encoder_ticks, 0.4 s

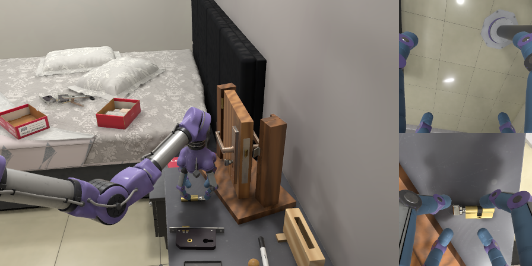R joints 42 17 59 58 -128 -34, 693 -431 57, 0 0 -100, 33 94 0, 73, tips 0 -46 179, 46 0 179, 0 46 179, -46 0 179. L joints 24 146 122 -64 105 -106, 329 363 552, 0 0 -100, 0 -100 0, 195, tips 0 110 179, 110 0 179, 0 -110 179, -110 0 179. Camera -242 -907 872, 78 39 -49, 43 -90 -2
2526,2237,2719,2709,595,1665,73,0,-46,179,46,0,179,0,46,179,-46,0,179,2323,3712,3437,1324,3243,843,195,0,110,179,110,0,179,0,-110,179,-110,0,179

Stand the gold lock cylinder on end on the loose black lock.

2526,2232,2699,2682,630,1640,67,0,-45,179,45,0,179,0,45,179,-45,0,179,2323,3711,3437,1324,3243,843,195,0,110,179,110,0,179,0,-110,179,-110,0,179
